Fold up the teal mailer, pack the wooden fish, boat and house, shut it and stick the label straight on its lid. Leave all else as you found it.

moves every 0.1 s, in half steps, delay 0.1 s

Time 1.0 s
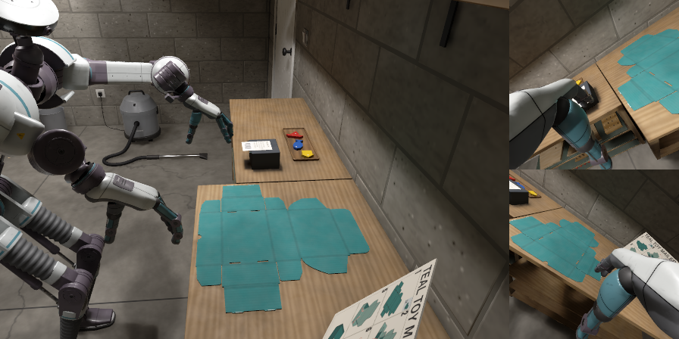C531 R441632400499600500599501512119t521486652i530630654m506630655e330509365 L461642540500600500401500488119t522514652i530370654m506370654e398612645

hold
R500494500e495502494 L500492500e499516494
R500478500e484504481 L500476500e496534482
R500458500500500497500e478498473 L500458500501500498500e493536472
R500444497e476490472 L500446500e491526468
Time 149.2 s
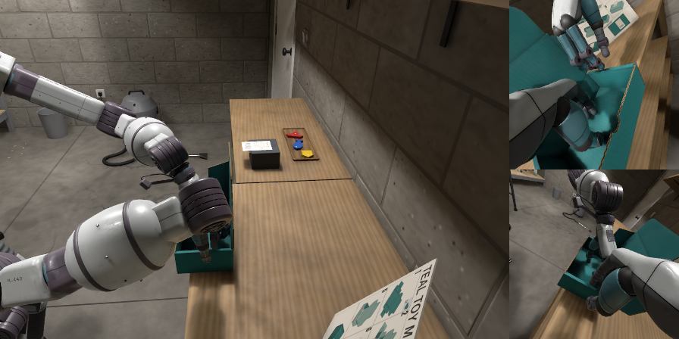C531 R475650412501600502494498600025t521537653i531586657m506579655e378633363 L470671446512599502419509559041t521473653i530411655m506412654e375630553

R501484473504530518500i499494498 Lm499499500
R502492471506534519500i500494498
R502494471506534519500i500497499 Lt504504501
R502492471506534519500 Lt504503501
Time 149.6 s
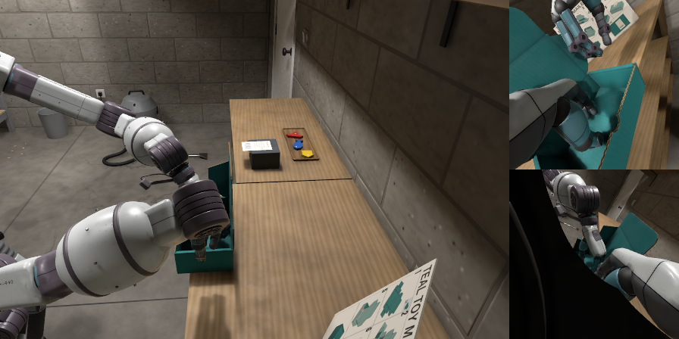C531 R474645406488599507520496598022t521537653i530579655m506579655e377632361 L470671446513599502419509559041t521473653i530411655m506412654e375630553

R501492473506534519500
R501494473507532520500
R500494470507532520500
R500494470506534519500
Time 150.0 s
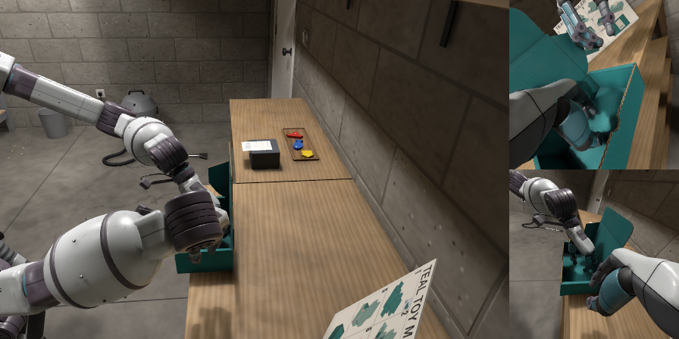C531 R473643400477596515543496590022t521537653i530579655m506579655e375632358 L470671446513599502420509559041t521473653i530411655m506412654e375630553

R500494470506534519500 Lt504503501
R503494472508532519500
R507494475511532518500 Lt504502501m500499500
R511498478514532515500
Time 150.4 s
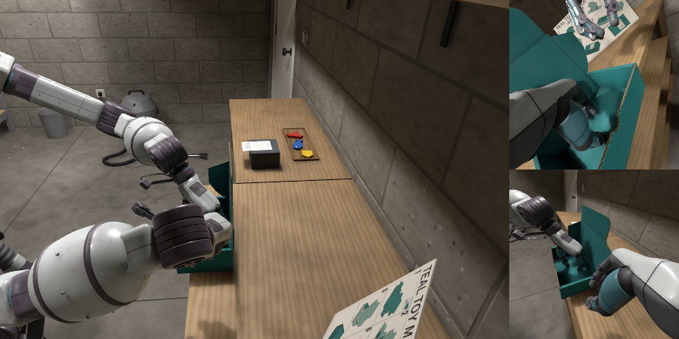C531 R473640396470592526562498579022t521537653i530579655m506579655e373633356 L470671446513599502420509559041t521473653i530411655m506412654e375630553

R516502479518532513500
R517502480520530513500
R519502482522530511500
R517502480522530511500
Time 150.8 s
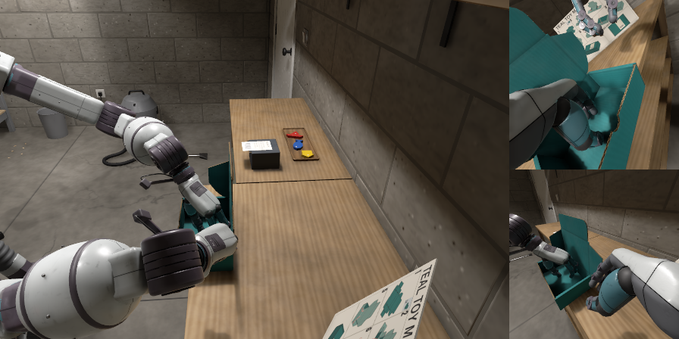C531 R476639392469583547580496560022t521537653i530579655m506579655e370636356 L470671446513599502419509559041t521473654i530411655m506412654e375629553

R517504480520532513500e484526508 Lt504502500
R517502480520532513500
R516504482520530513500
R516500482522530511500
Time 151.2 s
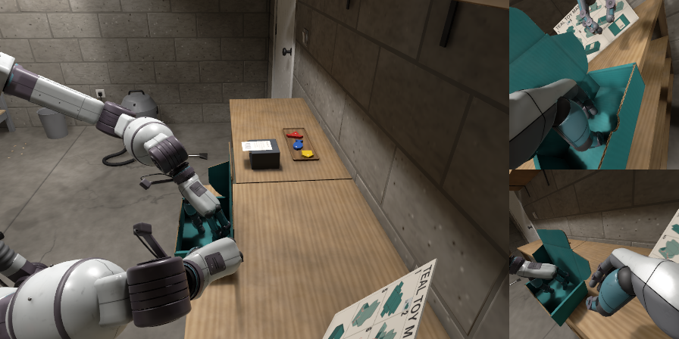C531 R479638389473573563590496543022t521537653i530579655m506579655e367640357 L470671446513599502419509559041t521473653i530411655m506411654e375630553

R518502483522530511500
R526502489522530511500
R540502497520526510500
R566502515520520507500
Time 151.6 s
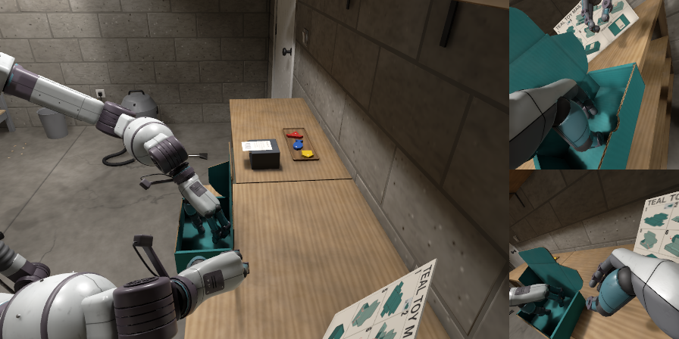C531 R485637387484559579598500520022t521537653i530579655m506579655e364645359 L470671446513599502419509559041t521473653i530411655m506411654e375630553

R593498530519514504500
R604498538520512503500 Lm500500501
R599498538519510502500
R565500524512508501500
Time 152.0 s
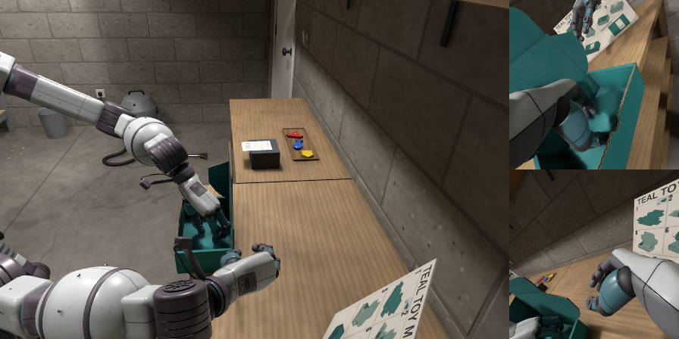C531 R504635395489545588599500512022t521537653i530579655m506579655e377637369 L470671446513599502419509559041t522473653i530411655m506411655e375630553

hold
R504504498 Lt504501501m500500499
hold
R503504502t500498500i500501500m500501500
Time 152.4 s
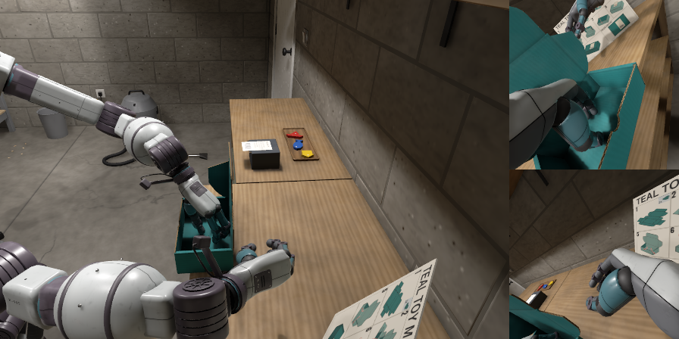C531 R507635396491544589599500510022t521537653i530579655m506579655e379636370 L470671446512599502419509559040t521472653i530411655m506412654e375630553

R504510515t500495500i500505500m500505500
R503516530t500492500i500508500m500508500
R501520538t500490500i500510500m500510500
R501518538t500489500i500511500m500510500
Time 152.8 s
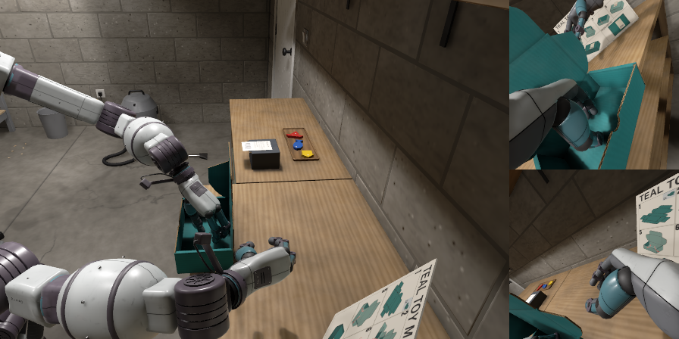C531 R507637401491544589600500510037t521529653i530587655m506587655e378638373 L470671446512599502419509559040t522472653i530411655m506412654e375630553

R501518536t500491500i500509500m500508500
R499516534
R486514525
R473508509
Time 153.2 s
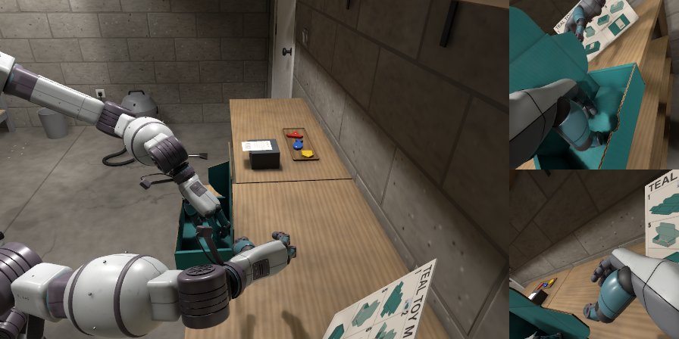C531 R506639408491544589599500510054t521521653i530596655m506595655e376642376 L470671446512599502419509559040t522472653i530411655m506412654e375630553

R461506495 Lm499499500
R456506495
R454508501 Lt504501501
R457506510
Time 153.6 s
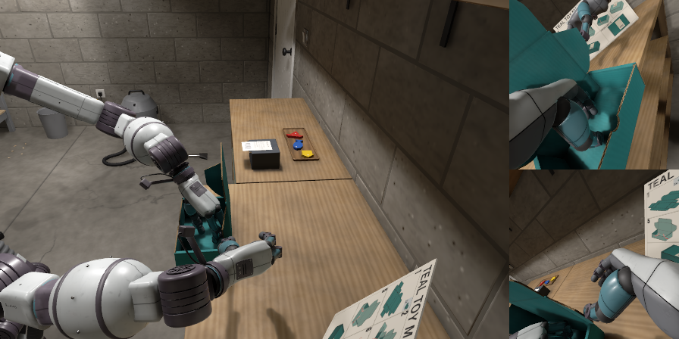C531 R497640408491544589600500509053t521522653i530596655m506595655e368650374 L470671446512599502420509559040t521472653i530411655m506412654e375630553

R464504521t501497500
R475502533 Lt504502501
R487498543 Lm500498501
R501496548t502495501
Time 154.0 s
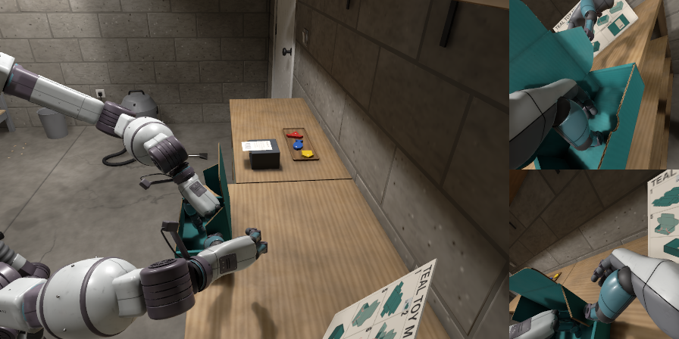C531 R491640412491544589600500510053t520522653i530596655m506595655e363654375 L470671446512599502420509559040t521472653i530411655m506412654e375630553

R513496550
R515498546
R504498538t503499500 Lm500499500
R489498527500500500500
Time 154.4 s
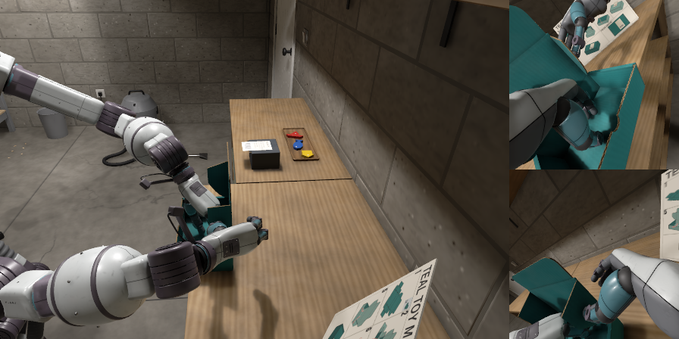C531 R492639422491544589599500510057t520518654i530596655m506595655e364655379 L470671446512599502419509559040t521472654i530411655m506411655e375630553

R477498523t503501500 Lt504502500
R476498519 Lm500499499
R483500512t502502500
R496502505
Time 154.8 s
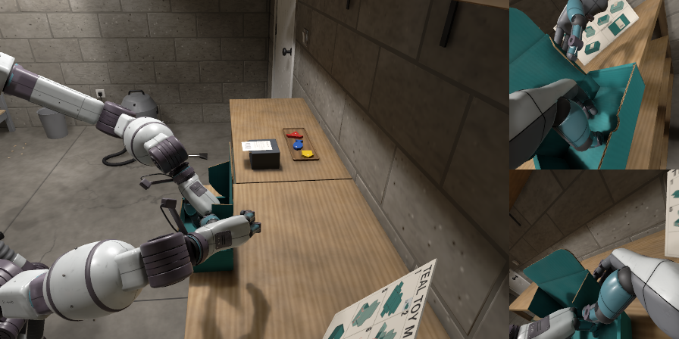C531 R486638426491544589599500510057t522518653i530596655m506595655e360658380 L470671446512599502419509558040t521472653i530411655m506411654e375630553

Rt501502500
Rt501502500
Rt500502500
Lt503501501i500501500
Rt499502500 Lt501497500i500503500m500501500
R506506499 Lt501493499i500505499m500502500
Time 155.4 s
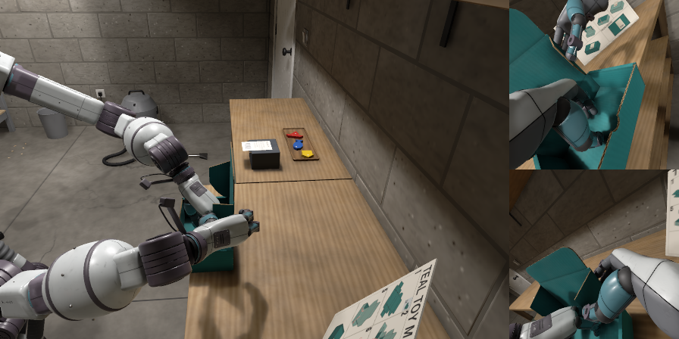C531 R486638426491544589599500510056t523519653i530596655m506595655e360658380 L470671446512599502419509558040t521472653i530412655m506411654e375630553

Lt501494499
Lt501501500i500498500m500500501
Lt501502501i500496501
Lm500499500
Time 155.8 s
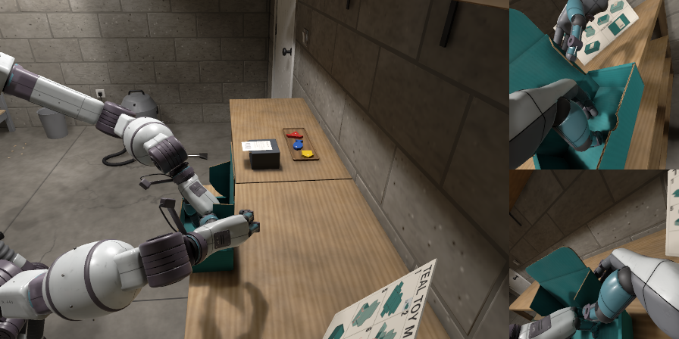C531 R487638426491544589599500510055t522520653i530596655m506595655e360658380 L470671446512599502419509558038t520471653i530414654m506412655e375630553

R504504501t499501500i500496500m500496500 Lt502501501
R506504502t499500500i500492500m500493500 Lt502501501
R509502502i500490500m500490500
R509502502i500489500m500489500
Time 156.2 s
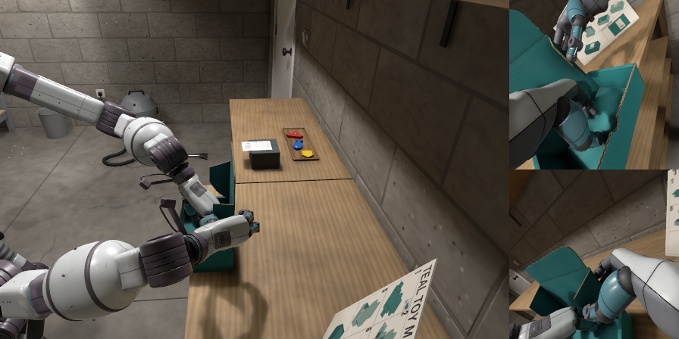C531 R487638426491544589599500510050t521519653i530590655m506590655e361658381 L470671446512599502419509558040t520472653i530412655m506412654e375630553

R509504502i500489500m500489500 Lt503501501
R509504502i500489500m500489500
R509504502m500494500
R509502502i500498500m500494500 Lt503502500
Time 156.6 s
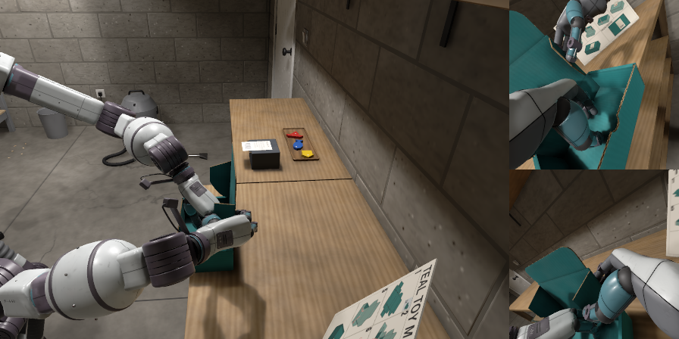C531 R488638426491544589599500510039t521518654i530578655m506578655e361658381 L470671446512599502419509558040t521472654i530412655m506412654e375630553

R509504502t501510499i500495498m500498499
R509504502t501515498i499493497m500498498
R509504502t501508499i499496499m500500499
R507502500t500506500i500495500m500498500 Lt503501501
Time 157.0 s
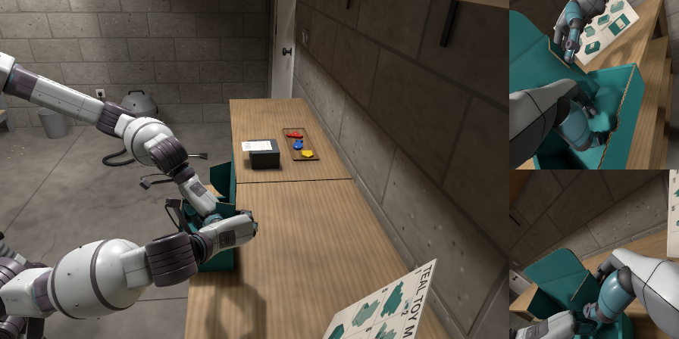C531 R489638427491544589599500510026t521526653i530572654m506573654e362657381 L470671446512599502419509558040t521472653i530412655m506412654e375630553

R507502500t500504500i500495499m500497500
R507504500t500506500i500494499m500496500
R509504502t501508499i500493499m500496500
R509504502t500509499m500496500 Lt504502500
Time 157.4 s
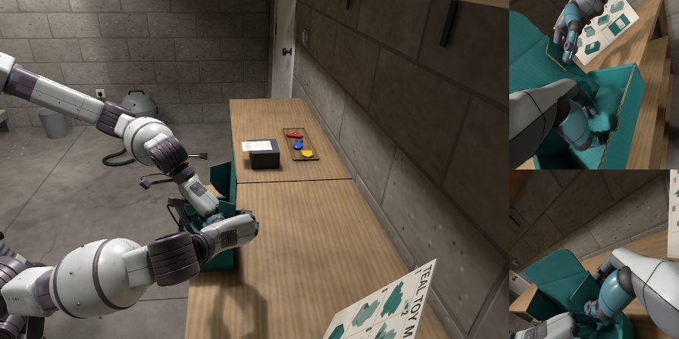C531 R490638427491544589599500510022t521527653i530569654m506570654e363656381 L470671446512599502419509558040t521472653i530412655m506412654e375630553

Rt500510498i500493498m500496499
Rt500510498i500492498m500496499
Rt500510498i500492498m500496499
Rt501510499i499492498m500496500 Lt504501501
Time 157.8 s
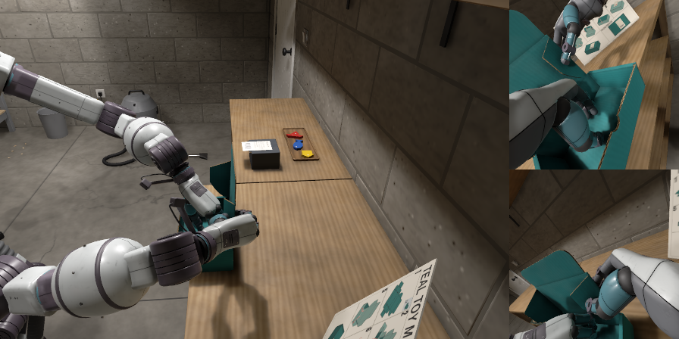C531 R491638427491544589599500510008t521535652i530563654m506565653e363656382 L470671446512599502419509558040t521473653i530412655m506412654e375630553

Rt501510498i499493497m501497499
R501502498t500504499i500497499m500499500
R498502496t500499500i501501500m500501500
R496502492t500497500i501502500m499502500
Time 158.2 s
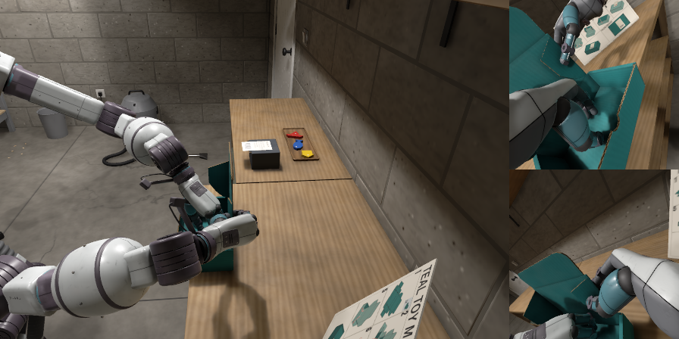C531 R491638427491544589599500510003t521538652i530561653m506562653e363656382 L470671446512599502419509558040t521472653i530412655m506412654e375630553

R496502489i500502500m500502500
R497502480t500499500i500501500m500502500 Lt504502501
R497502468t500500499m500501499
R498500453t500497499i500503499m500504499 L505518504
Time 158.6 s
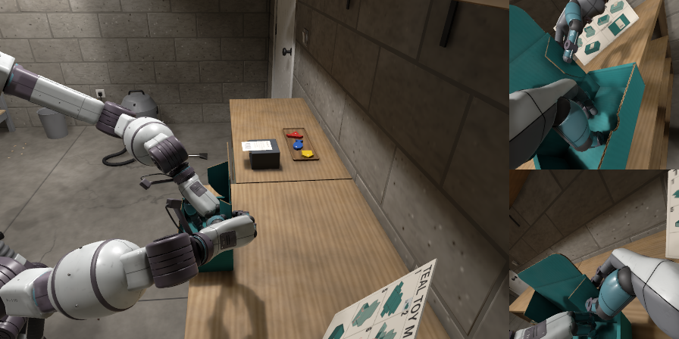C531 R490638424491544589599500510013t521533653i530565654m506566654e362656379 L470671446512599502419509558040t521472653i530412655m506412654e375630553

R502496441t500492500i500515501m500514500 L513518510
R508486426t500489501i500521500m500517501e512478471 L522520517
R512480414497498500500t501494501i499518500m500514501 L532520524t502501501
R519480422490496497500t501499501i499507500 L537520531t499501501
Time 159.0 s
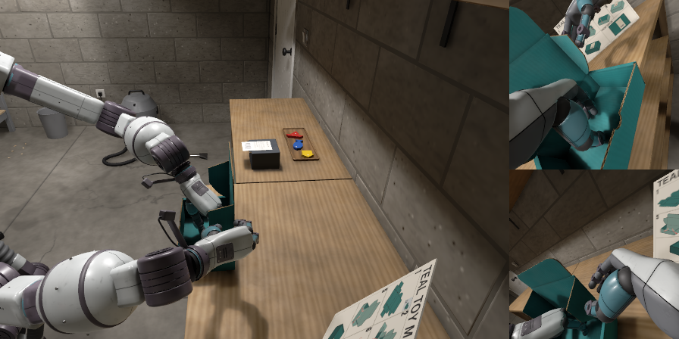C531 R489636413491544589599500510032t521526652i531579655m505579653e363654375 L471671447512599502420509559040t525473653i530412655m506413654e375629553

R523488450476494495500 L544520538t496502501
R525496477466492492500t500503500 L549520542t493502501m499499501
R526496489462490491500 L551520546t492503501
R526498489462490491500t500503500 L548520546t491504500m499499500e504490511
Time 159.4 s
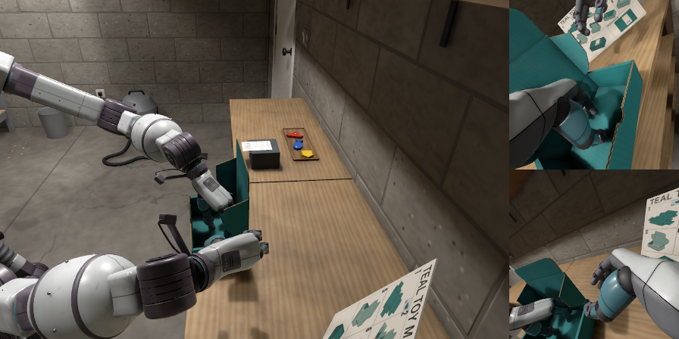C531 R493634401489557582599498514040t522525653i530586654m505585654e368645367 L479671453512599502419509558038t528471654i530412655m506412655e377627554

R524498488462490491500t500503500 L548520546t490504500e504488511
R524500485463490489500t500503500 L549520547t490504500
R524498488463490489500t500503500 L549520545t490504500m500499500
R524500488463490489500 L549520545m501500500
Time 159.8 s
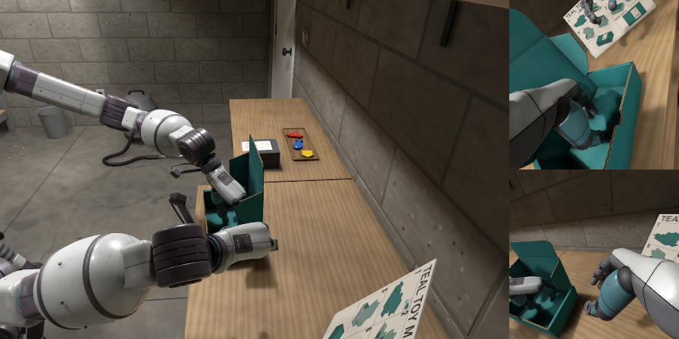C531 R498634397489579560597495524036t522529653i530586654m505585654e375635362 L489671461512599501419509558040t523472654i530412655m505411655e379622554

R524500491463490489500 L549520545
R524500488460490490500 L549518545t493503499
R523500490460490490500 L548518546
R523500490463490489500 L546518542
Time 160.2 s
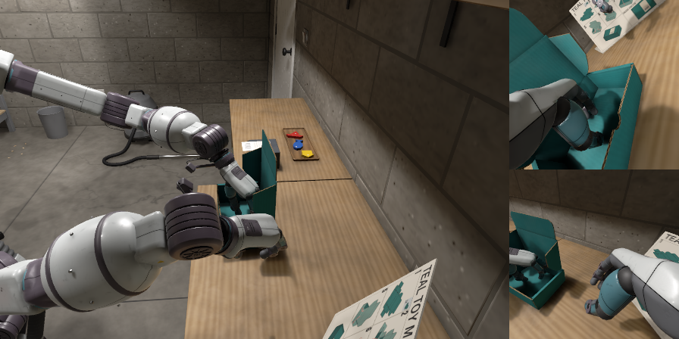C531 R502634393492593535594496533035t522530653i530586654m505585654e379628360 L498671469511599502419508558041t520474653i530412655m506411655e381619553

R523502490463490489500 L539518537t496501500
R523502490463490489500 L534516531
R523502490463488489500 L529516527t498500500
R518504493470490493500 L521516521t498500500
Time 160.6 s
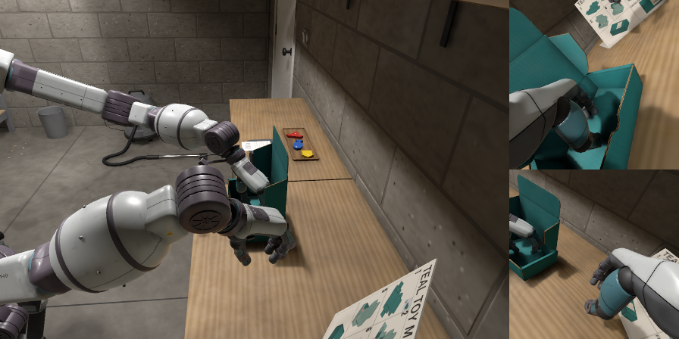C531 R507634390498600509591498541035t522530653i530586654m505585654e382623359 L506671475512599502419509558042t519474653i530412655m506411655e383617551

R511504496484496495500 L512516514t499499500
hold
hold
Lt499499501
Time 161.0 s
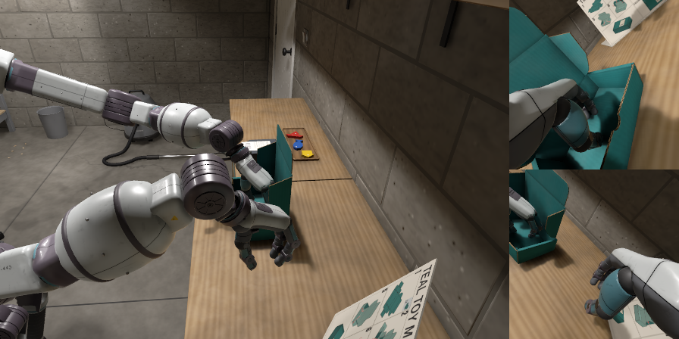C531 R509634388501600498590500543035t522530653i530586654m505585654e383622359 L508671477512599502419509558041t519473653i530412655m506411655e383617551

L501508506500498497500t499502501i500497500m500498500
L496488505498494499500t500503501e497496518
L489458502498492499500e495488529
L474420498t501502500e495478539
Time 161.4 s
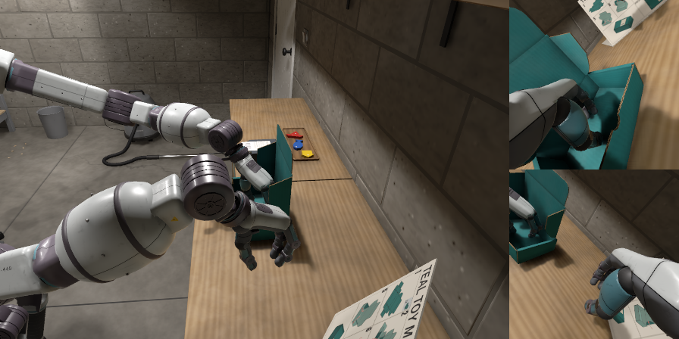C531 R509635388501600498590500543035t522530653i530586654m505585654e383622359 L507670478512599502417509556044t519475654i530409655m506410655e383616554

R497498500 L458406496498498499500t502500500e493476545
L449408504498496499500
L444426521497488500500
L441446545493476500500
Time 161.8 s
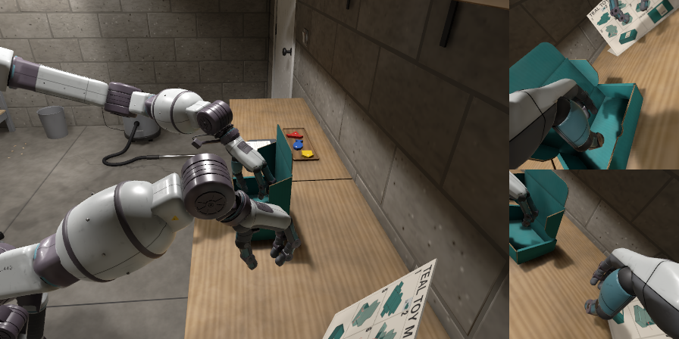C531 R509634388501600498590500543035t522530653i530586654m505585654e383622359 L498651478514599502416511552046t521475654i530409655m506409655e380612565

L436462567490466500500
L432468576488464499500
L435464579488464499500
L443470582492466501500e448502569
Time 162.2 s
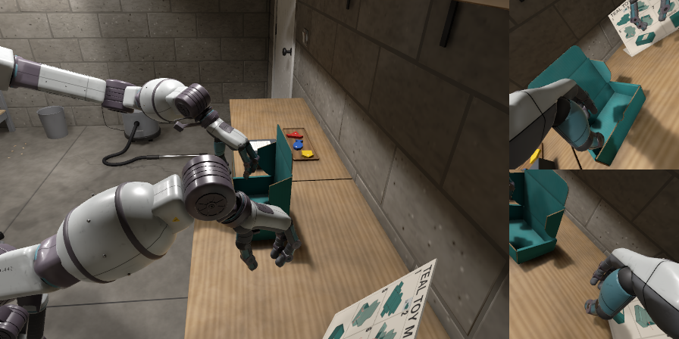C531 R509634388501600498590500543035t522530653i530586654m505585654e383622359 L485642491516599498406516531045t521475654i530409655m506409655e369616581

L458472589494470501500
L476476597499472502500
L486480605500474503500
L492482607499474504500e467482547
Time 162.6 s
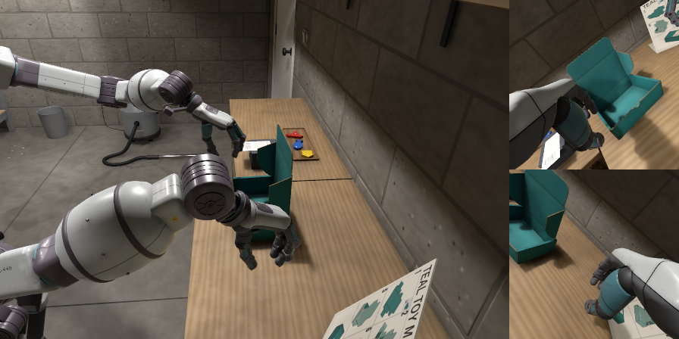C531 R509634388501600498590500543035t522530653i530586654m505585654e383622359 L478636510517598498402517509045t521475654i530409655m506409655e360614592

L492484610499474504500e468478546
L492486607500474507500e470480540
L491488608500472507500e472482534
L492488607500472507500e473482532
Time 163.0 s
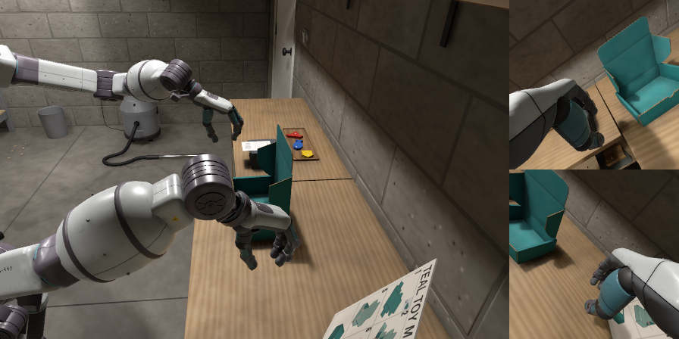C531 R509634388501600498590500543035t522530653i530586654m505585654e383622359 L476632533514599499401514490045t521475654i530409655m506409655e353610601

L493490608500472507500e476480532
L493490608498472509500
L492488607498472509500
L492488607498472509500
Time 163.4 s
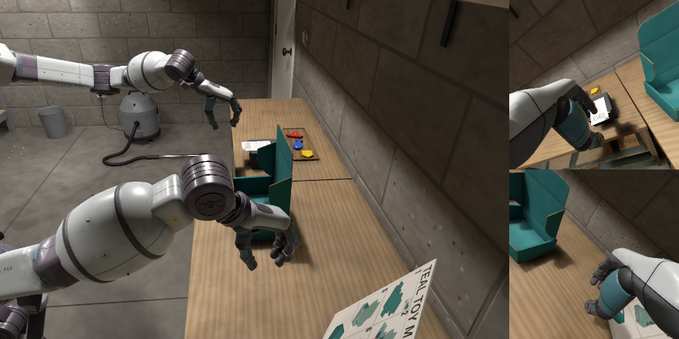C531 R509634388501600498590500543035t522530653i530586654m505585654e383622359 L474630552509600500404509473045t521475654i530409655m506409655e349607606

L492490607500472507500
L491490608500472507500e480476523
L492488607500472507500
L492488610500472507500
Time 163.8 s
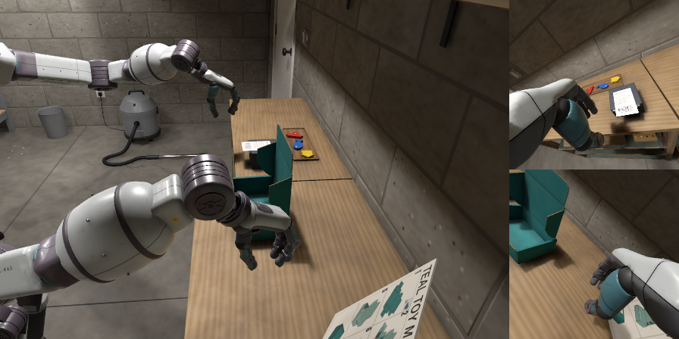C531 R509634388501600498590500543035t522530653i530586654m505585654e383622359 L472628575504600500411503454045t521475654i530409655m506409655e344604611

L495492586498478506500
L498494546
hold
hold
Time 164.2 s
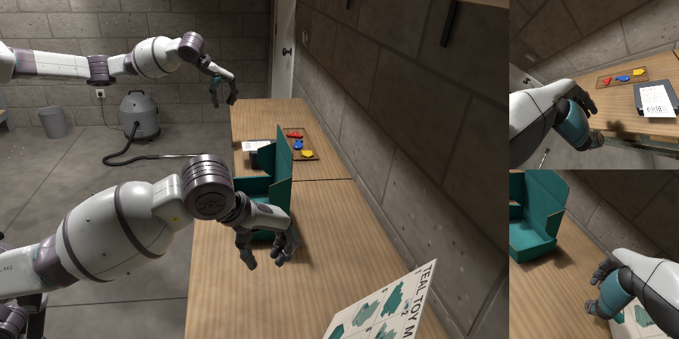C531 R509634389501600498590500543035t522530653i530586654m505585654e383622359 L471626593500600498419499441045t521475654i530409655m506409655e342601613

L500500497
hold
L499502502
hold
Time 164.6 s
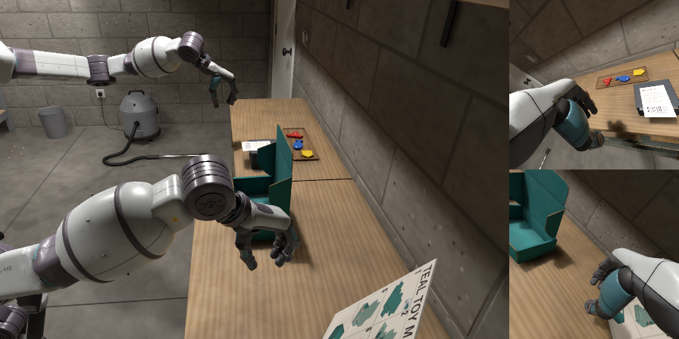C531 R509634388501600498590500543035t522530653i530586654m505585654e383622359 L471626592500600499419499441045t521475654i530409655m506409655e343601613

L498500499
hold
hold
hold
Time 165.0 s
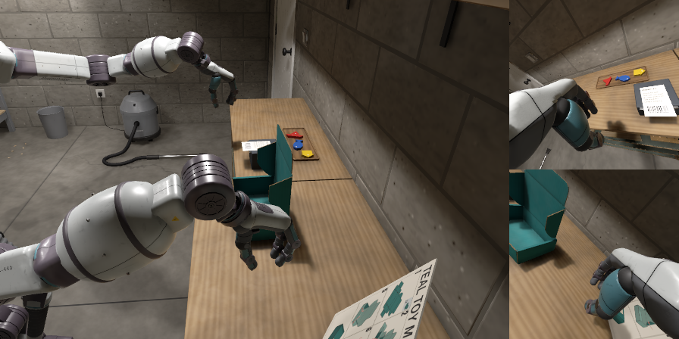C531 R509634388501600498590500543035t522530653i530586654m505585654e383622359 L470626592500600499419499441045t521475654i530409655m506409655e342601613

hold
B501503499
B501506497
B501510494
B502514492
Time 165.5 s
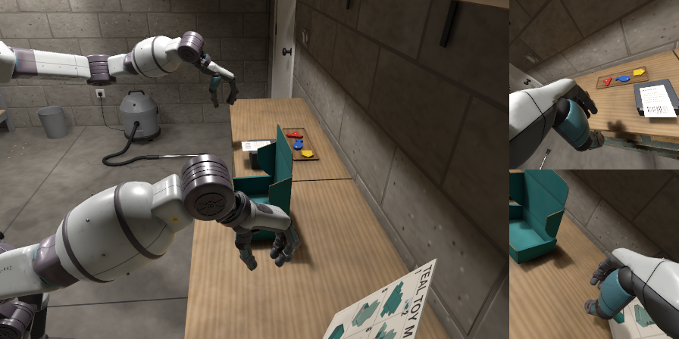C531 R509634388501600498590500543035t522530653i530586654m505585654e382622360 L471626592500600499419499442045t521475654i530409655m506409655e344601615

B503518491
B503520490
B504523488
B504526486
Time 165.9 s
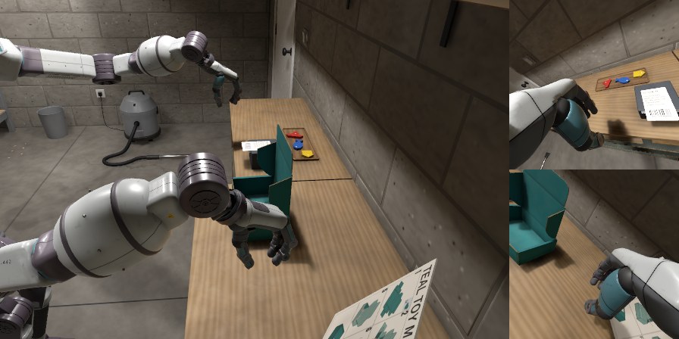C531 R507634390501600498591500540035t522530653i530586654m505585654e379622365 L475626595500600499417499444045t521475654i530409655m506409655e349601621

B505529484
B505531483
B506534482
B506536481
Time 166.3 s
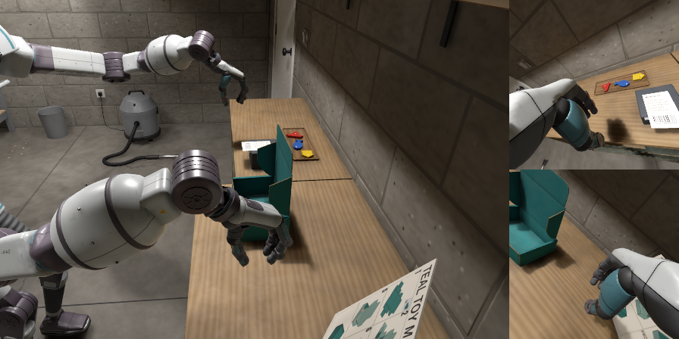C531 R504634391501600498593500537035t522530653i530586654m505585654e376622371 L481626597500600499415499447045t521475654i530409655m506409655e355601628

B506537480
B506538480
B506539479
B507540479
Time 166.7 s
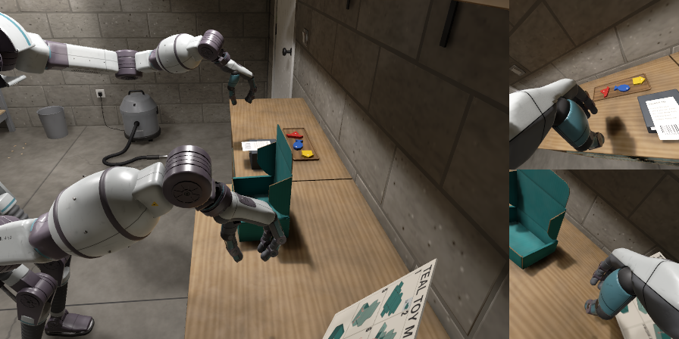C531 R501634394501600498595500531035t522530653i530586654m505585654e372622381 L490626601500600499412499452045t521475654i530409655m506409655e365601638

B507541478
B507541479
B507540479
B507539479
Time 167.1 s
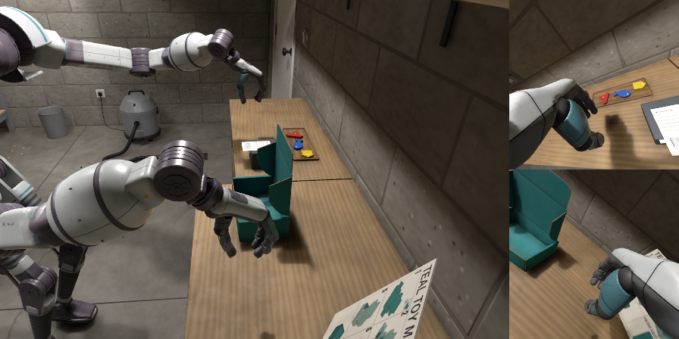C531 R497634397501600498597500525035t522530653i530586654m505585654e367622395 L501626605500600499409499459045t521475654i530409655m506409655e381601652

B506539479
B506538480
B506536481
B506534482
